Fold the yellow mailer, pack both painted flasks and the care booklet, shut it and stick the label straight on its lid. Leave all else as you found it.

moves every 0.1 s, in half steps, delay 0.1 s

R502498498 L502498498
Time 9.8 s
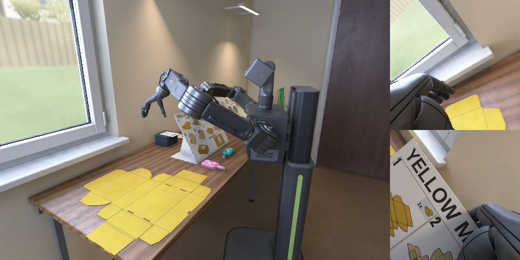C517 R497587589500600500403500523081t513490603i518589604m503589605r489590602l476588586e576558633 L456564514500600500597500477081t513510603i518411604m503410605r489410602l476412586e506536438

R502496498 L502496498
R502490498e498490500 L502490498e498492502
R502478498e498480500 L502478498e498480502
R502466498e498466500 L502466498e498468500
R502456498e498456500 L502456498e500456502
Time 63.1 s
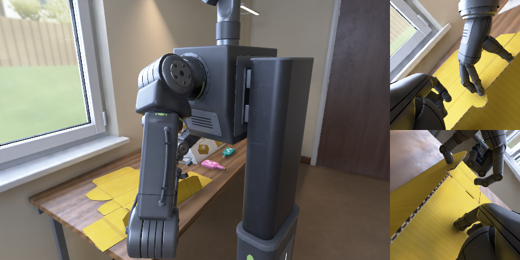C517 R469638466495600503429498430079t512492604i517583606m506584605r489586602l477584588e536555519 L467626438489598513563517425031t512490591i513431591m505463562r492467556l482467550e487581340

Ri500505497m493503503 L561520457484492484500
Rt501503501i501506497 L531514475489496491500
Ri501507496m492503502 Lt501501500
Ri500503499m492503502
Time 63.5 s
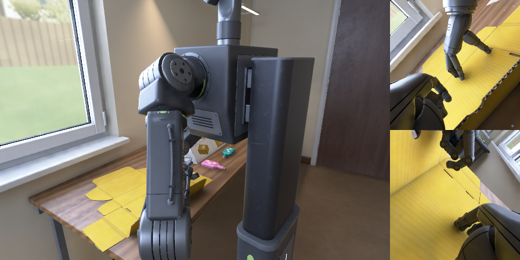C517 R469638466494600503429498430080t512493604i518588605m505585605r489586602l477584588e536555519 L476629433495600506567508426030t512490591i513431591m505463562r492467556l482467550e491580337

Ri500499501m492504502 Lt500501500
Rm492504502
Ri500497501m491504502
hold
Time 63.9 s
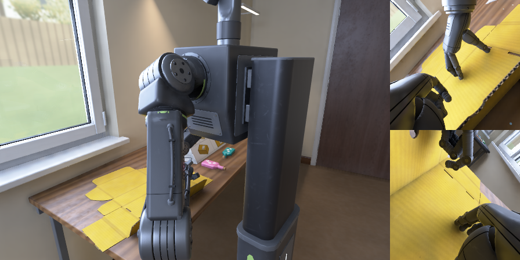C517 R469638466494600503429498430079t512493604i518585606m504585605r489586602l477584588e536555519 L476629432495600505567507426031t513490591i513431591m505463562r492467556l482467550e491580337

L492502503
Rt502501500m491504501 L489502505
hold
Rm492504501
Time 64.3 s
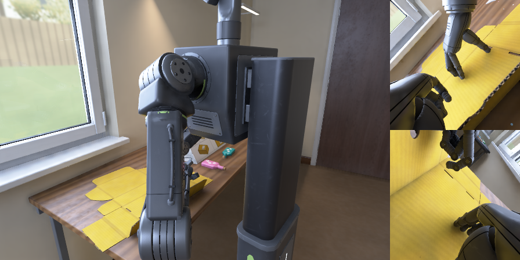C517 R469638466494600503429498430080t512493604i518584606m503586605r489586602l477584588e536555519 L475629433495600505567507426031t513491591i513431591m505463562r492467556l482467550e491580338

hold
Rt502502501i500502499
Rm494503502 L496502502
Rt502502501m495502502 L496500500
Ri500503498 L502486484500502498500t500501500
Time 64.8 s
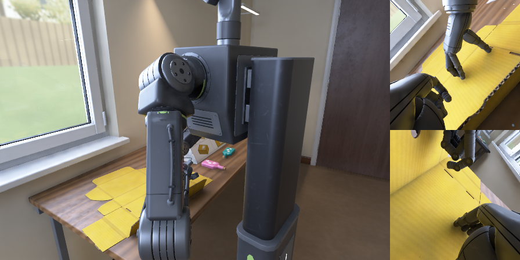C517 R469638466494600503429498430080t513493604i518584606m501587605r489586602l477584588e536555519 L475629433495600505567507426031t513491591i513431591m505463562r492467556l482467550e491580338

Ri500504499m498502501 L504466466498506498500
Rt500507502i500501500m501499501 L490438463496510496500
R498522504t500513503i500497501m502497501 L465420476495514495500
R500508502t500517503i499493502m501495501 L430434500493514493500
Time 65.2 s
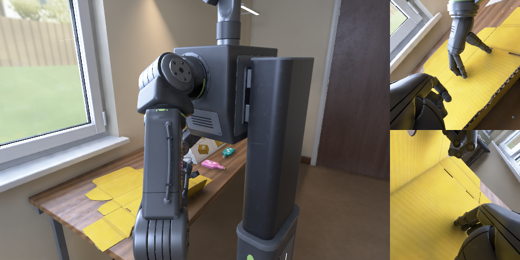C517 R468638467495600503429498430081t513493605i518585606m502588605r489586602l477584588e536555519 L475622428496600505564506424032t513491591i513431591m505463562r492467556l482467550e486576332

R506494501505502493500t499514502i499494501m501495501 L397462522493514493500t500499500
R525490491t500510502i499496501m501496501 L377486538493514491500e381502540
R549490478t500504501 L370494541493516491500
R566494465t500497500i500501500 L368494541495514491500
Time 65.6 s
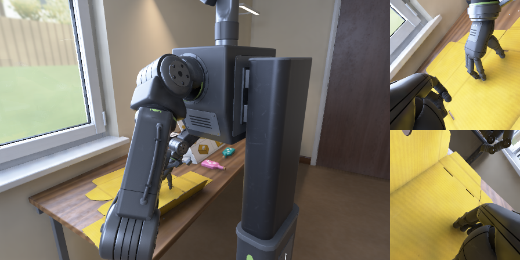C517 R470637466498600505428502431064t513506607i517581607m503584605r489586602l477584588e539556520 L458616431501600500558500418031t512491591i513431591m505463562r492467556l482467550e468576337

R575496458t500487498i500505499m500502500 L371494539495514493500
R569504462 L372496544495514493500
R560510469 L374500548495512493500
R539522480 L378510558495510493500
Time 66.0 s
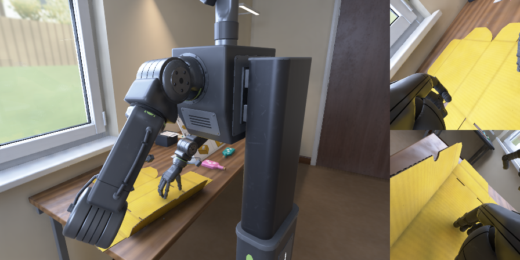C517 R482637460498600506428502431077t513495605i517584606m504586605r489586602l477584588e549559519 L437616438505600496550494414031t512491591i513431591m505463562r492467556l482467550e452574346

R521528488t500499500 L385518569495508493500
R513528495m501499500 L390524576495508493500
Ri501502499 L392526578495508493500
Ri502501499m503499502 L392528578496508496500
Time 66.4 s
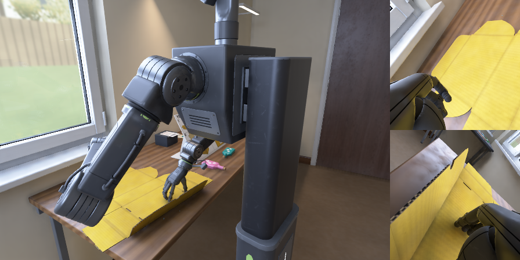C517 R484638459496600504427500431081t512493604i516585605m500587603r489586602l477584588e552561518 L417619450510599492545488411031t512491591i513431591m505463562r492467556l482467550e442573363

L392528578496508496500
Rm504498503 L392530580496508496500
Ri503502499m504498503 L396534579495506495500
Rt501501500 L414554568
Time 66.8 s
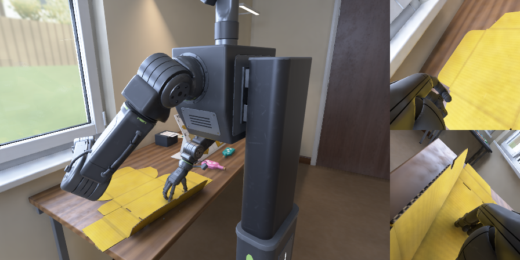C517 R484638459495600504427499431080t512492604i516584606m500587604r489586602l477584588e552561518 L399623463513598489540484410031t512491591i513431591m505463562r492467556l482467550e436569385

Ri503502498m505497503 L435574553
Ri503502498 L464566532
Ri503504498m506497504 L486542515
Ri503505497
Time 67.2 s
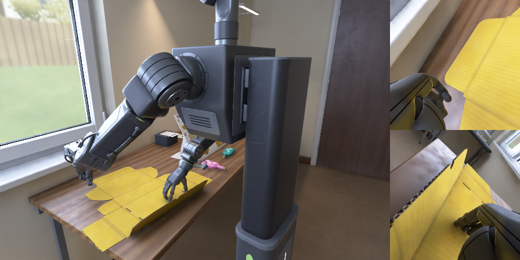C517 R484638459495600504427499431081t513492604i518584606m501587604r489586602l477584588e552561518 L388633472515598487539482410031t512491591i513431591m505463562r492467556l482467550e435563403

Rt501502501i503506497m506496504 L502506498
Ri502506496
Ri501507496m507495503
Ri499502499
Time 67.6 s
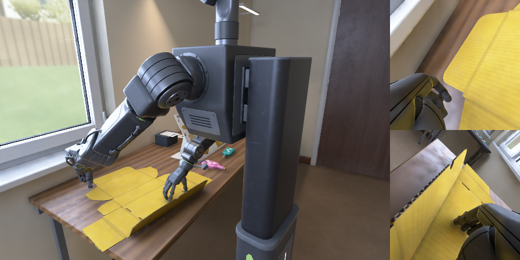C517 R484638459494600504427498432081t513493604i520589604m502587605r489586602l477584588e553561518 L388635472514598487539483410031t512491591i513431591m505463562r492467556l482467550e436563404

Ri498497502
Ri498494503m508495503 L504498496
R509524495 L507498495
Rt500501500m508494503
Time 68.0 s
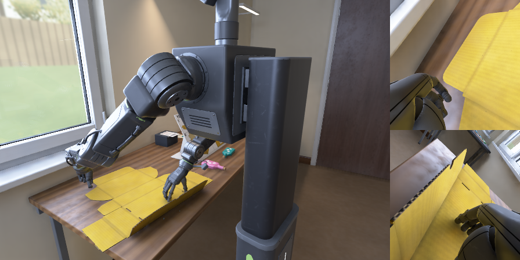C517 R484638459494600504427498432081t513493604i518587605m502587605r489586602l477584588e553561518 L388635472514598487539483410031t512491591i513431591m505463562r492467556l482467550e436563403

L504498496500502500500
hold
Rm508494502
L500500496
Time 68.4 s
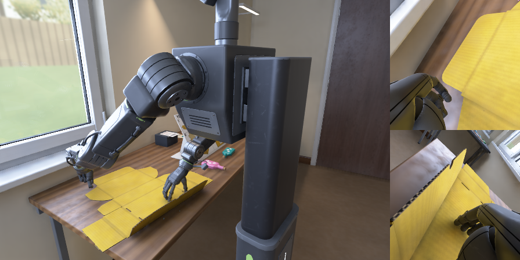C517 R484638459494600504427498432081t513493604i518586605m502587605r489586602l477584588e553561518 L389635472513598487539483409031t512491591i513431591m505463562r492467556l482467550e436564402

hold
Rt500502500i499499500m508493502 L500512496
Rm509493503 L500528498
Rt500503500 L500532498
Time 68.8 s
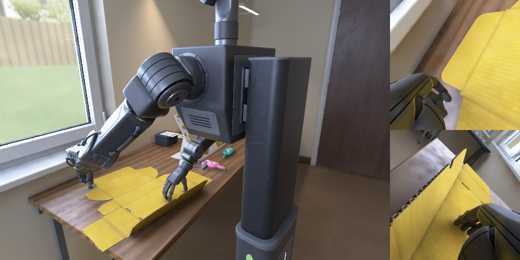C517 R484638459494600504427498432081t513492604i518586605m503586605r489586602l477584588e553561518 L389637471514598487539483409031t512491591i513431591m505463562r492467556l482467550e436563403

Rt500504501 L500526498
Rt499505501 L500518498
L502514496
Rm508492503 L507510495
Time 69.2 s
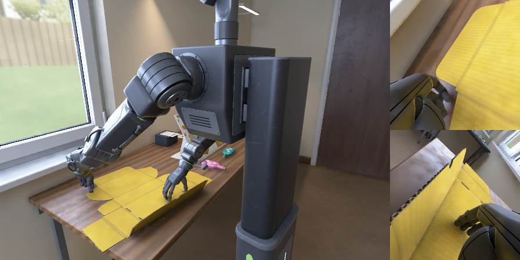C517 R484638459494600504427498432081t513493604i517586605m503587605r489586602l477584588e553561518 L389640471514598487539483409031t512491591i513431591m505463562r492467556l482467550e437562407

L513506491
L519504488i500499501
Rm508491502 L522504486
L518504488
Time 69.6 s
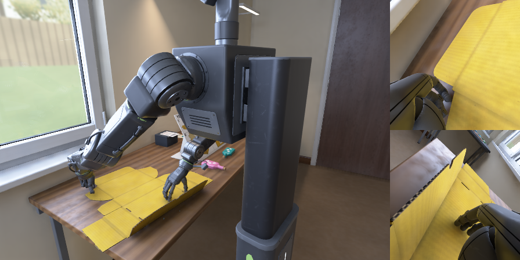C517 R484638459494600504427498432081t513493604i517586605m503587605r489586602l477584588e553561518 L390641470513598487539483409031t512491591i513430590m505463562r492467556l482467550e438565403

Li500499502
Rm508491503 L509502495i500501502
L509496495i500502502
L508492497
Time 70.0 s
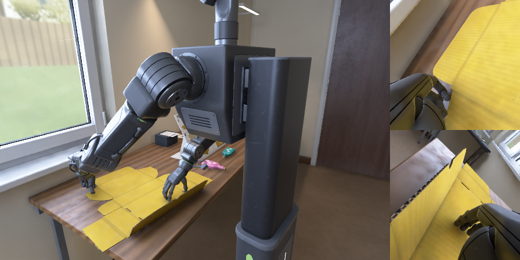C517 R484638459494600504427498432081t513493604i517585605m504586605r489586602l477584588e553561518 L391640470513598488539483409033t512491591i512428591m505463562r492467556l482467550e438566401

Ri501500500m507491503 L508486497i500503501
L506486497i500505501
Li501506500
Rt498505501i500501500
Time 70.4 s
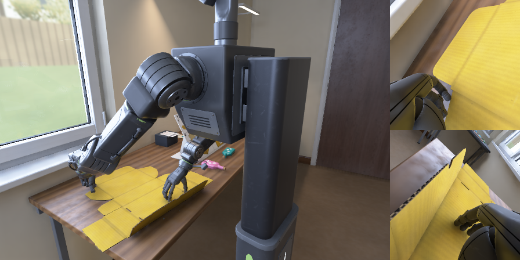C517 R484638459494600504427498432080t513493604i518585605m504586605r489586602l477584588e553561518 L391639470513598487539483410033t512491591i512427593m505463562r492467556l482467550e438567399

Rm506491503 Li501507498
hold
Li501507498
Li501507498
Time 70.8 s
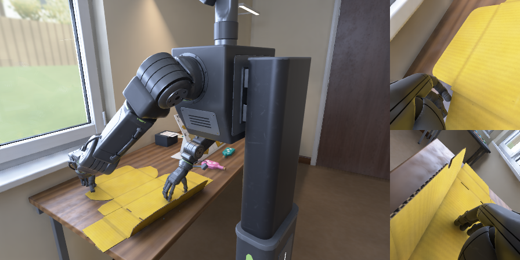C517 R484638459494600503427498432080t513493604i518586605m504586605r489586602l477584588e553561518 L391638469513598487539483410032t512491591i512428592m505463562r492467556l482467550e437567399

Rm505491503 L506490497
L509474495498500500500i501507498
Ri500499500 L513454491492500497500
L518436488487502494500i501507498
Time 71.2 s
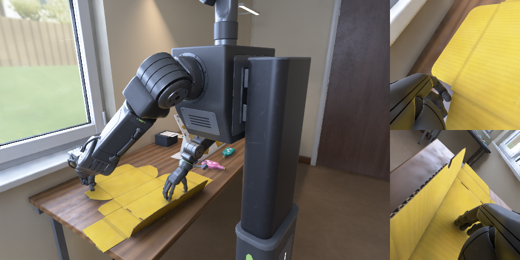C517 R484638459494600503427498432080t513493604i518586605m505586605r489586602l477584588e553561518 L392635469513598486540482410032t512491591i513430591m505463562r492467556l482467550e437567397

Rm504491503 L522422482483502492500
L529414479479504490500i501507498
L514432487i500498501
L489474505498504498500i499495502
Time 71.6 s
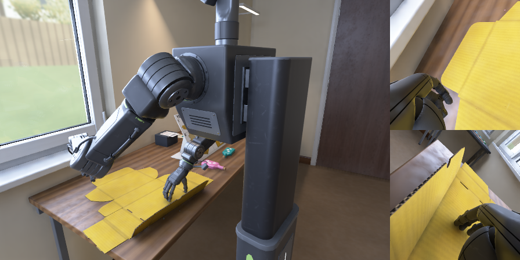C517 R484638458494600503427498431078t512495604i518585605m506585605r489586602l477584588e553561518 L395623466517596477538473412028t512491591i514436590m505463562r492467556l482467550e435566393

Rt500503500m502492503 L469520521512504503500
L463558528515502506500
L469564523513500506500i500499500
Rm501492503 L482546512
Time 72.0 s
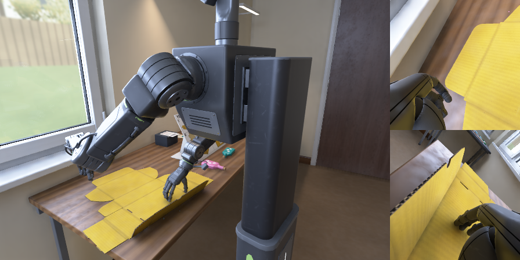C517 R485638458494600503427498431078t512495604i518585605m506586605r489586602l477584588e553561518 L390628470516597482536477410031t512491591i513431592m505463562r492467556l482467550e435563400

hold
Rt501502500 L498506500
Rm500492503
hold
L500504498
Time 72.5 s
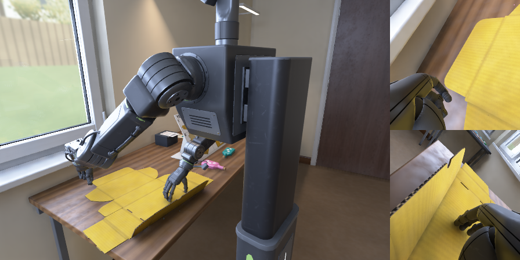C517 R485638458494600503428498431078t512495604i518585605m505586605r489586602l477584588e552561518 L389631471514598484537479409031t512491591i513431592m505463562r492467556l482467550e435563401

R502524502m500492503 L501530492504496502500
Rt502502501 L502558484506494503500
R500524504m499492503 L502564484506494503500
Rt502503501 L503552488
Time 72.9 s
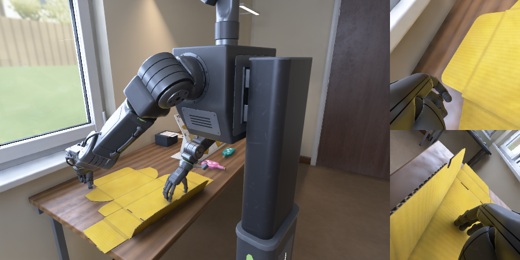C517 R484638458494600503428498431079t512494604i518585605m505585605r489586602l477584588e552561518 L389638469514598486539482410031t512491591i513431592m505463562r492467556l482467550e437565402

L507528493
R504524504m498493503 L513514493
L517508490
L519504488
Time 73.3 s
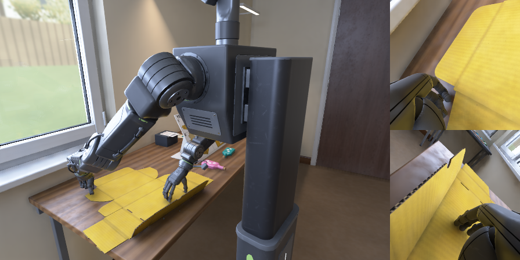C517 R484638458494600503428498430078t512494604i518585605m505585605r489586602l477584588e552561518 L391641468513598488540483410031t512491591i513431591m505463562r492467556l482467550e438566401

Rm497493503 L515496490496500498500i500499501
Rt502503500m497494503 L511484493494500497500
L509468495493500495500
Rt503503501 L508452497491502495500i500504500
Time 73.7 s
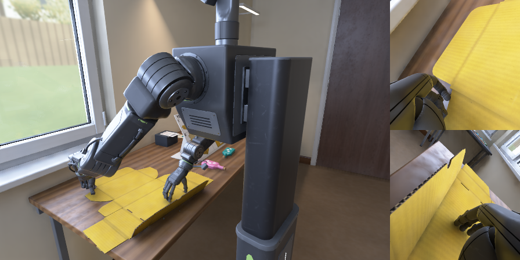C517 R484638458495600503428498430078t513494604i518585605m505585605r489586602l477584588e552561518 L392639467514598486541481411033t512491591i512426592m505463562r492467556l482467550e438568397

L513440493489502493500i501505500e478488479
Rm496495504 L515432492485502492500i501507500
L522430486483504492500i501508499
L524434485483504492500i501509499
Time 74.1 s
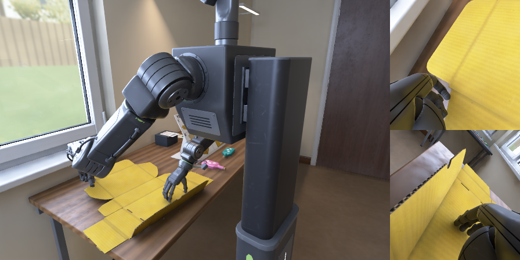C517 R484638458495600503429498430078t513494604i518585605m504584605r489586602l477584588e551560518 L394628466517596479540474412034t512491591i512424592m505463562r492467556l482467550e435566394

Rm496496503 L522454486i502511499
Rm496497503 L517476490493502495500i502513499
Li502515498
Rm496498503 Li502516498
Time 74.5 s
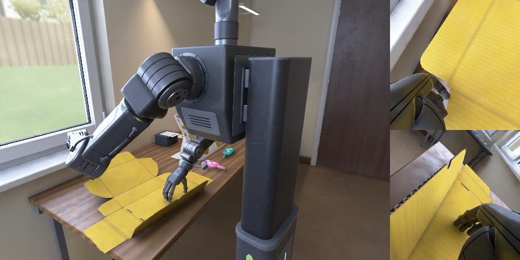C517 R484638458495600503429498430078t513494604i518585605m504584606r489586602l477584588e552560518 L395621464519595475539469413034t512491591i512424591m505463562r492467556l482467550e433565392

Rt502503500
Li502516498
Rm495499502 Li502516498
L509506495i502515498
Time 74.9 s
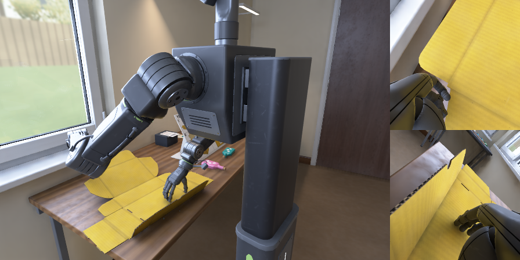C517 R485638458495600503429498430077t513495604i518585605m504585606r489586602l477584588e552560518 L395621465519595475539469413032t512491591i513429590m505463562r492467556l482467550e433565392

Rt501502500 Li502514498
Li502512499
hold
Li501508500
